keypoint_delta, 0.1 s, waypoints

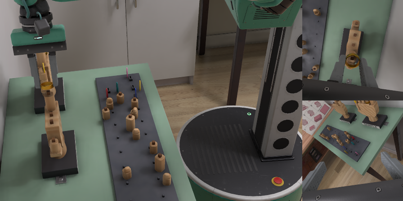R -66 526 1306, -24 55 -80, -80 36 49, 110. L -239 573 799, 5 97 -26, -98 0 -20, 28. Base. Camera 787, 0 62 79, 100 0 0

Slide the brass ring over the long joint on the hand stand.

R500500499501500501501500501 L500507502527501506472501495 B500501500
